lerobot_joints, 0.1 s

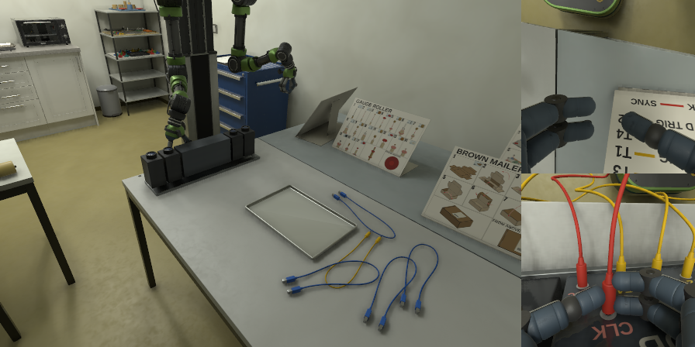R joints 26 -8 96 -26 -71 -115, 383 -394 807, 4 18 -98, -8 98 17, 5, tips 0 -11 128, 12 12 130, -12 11 130. L joints 12 -13 127 -32 -103 -108, 367 321 972, 8 -14 -99, -6 99 -14, 22, tips 0 20 130, 12 -19 131, -12 -19 130. Torso joints 727. Base. Camera 1600 -965 1479, -64 57 -51, 65 76 3
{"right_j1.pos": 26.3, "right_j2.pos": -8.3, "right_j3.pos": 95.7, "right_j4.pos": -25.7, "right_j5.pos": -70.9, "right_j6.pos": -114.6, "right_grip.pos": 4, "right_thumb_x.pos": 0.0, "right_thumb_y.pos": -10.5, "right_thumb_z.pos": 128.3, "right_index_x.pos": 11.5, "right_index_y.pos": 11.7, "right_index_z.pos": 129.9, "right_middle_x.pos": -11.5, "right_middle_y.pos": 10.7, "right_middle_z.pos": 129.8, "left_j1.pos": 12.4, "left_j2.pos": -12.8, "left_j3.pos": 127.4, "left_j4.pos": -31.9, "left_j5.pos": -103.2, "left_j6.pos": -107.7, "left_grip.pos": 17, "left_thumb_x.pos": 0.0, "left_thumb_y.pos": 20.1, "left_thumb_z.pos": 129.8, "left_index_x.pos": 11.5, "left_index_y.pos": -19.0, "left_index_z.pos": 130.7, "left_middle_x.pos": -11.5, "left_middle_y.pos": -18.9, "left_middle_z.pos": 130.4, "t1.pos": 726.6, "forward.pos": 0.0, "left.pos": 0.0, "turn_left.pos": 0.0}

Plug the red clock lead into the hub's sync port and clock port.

{"right_j1.pos": 25.9, "right_j2.pos": -7.4, "right_j3.pos": 94.9, "right_j4.pos": -25.7, "right_j5.pos": -70.9, "right_j6.pos": -114.2, "right_grip.pos": 0, "right_thumb_x.pos": 0.0, "right_thumb_y.pos": -1.2, "right_thumb_z.pos": 122.7, "right_index_x.pos": 11.5, "right_index_y.pos": 1.8, "right_index_z.pos": 124.0, "right_middle_x.pos": -11.5, "right_middle_y.pos": 2.4, "right_middle_z.pos": 126.0, "left_j1.pos": 12.4, "left_j2.pos": -12.7, "left_j3.pos": 127.2, "left_j4.pos": -31.9, "left_j5.pos": -103.3, "left_j6.pos": -107.7, "left_grip.pos": 17, "left_thumb_x.pos": 0.0, "left_thumb_y.pos": 19.6, "left_thumb_z.pos": 130.2, "left_index_x.pos": 11.5, "left_index_y.pos": -18.5, "left_index_z.pos": 130.8, "left_middle_x.pos": -11.5, "left_middle_y.pos": -18.4, "left_middle_z.pos": 131.2, "t1.pos": 726.5, "forward.pos": 0.2, "left.pos": 0.2, "turn_left.pos": 0.0}
